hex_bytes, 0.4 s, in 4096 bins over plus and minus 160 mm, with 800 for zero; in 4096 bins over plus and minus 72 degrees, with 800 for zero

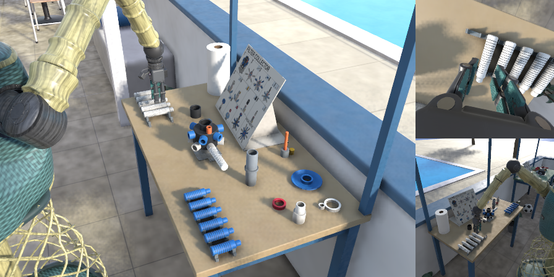R -242 866 1599, 0 100 0, -37 0 93, 37. Base. Camera 1775, -1 57 82, 100 2 0

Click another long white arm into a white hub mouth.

7F77FEA52800800800AB2800800800
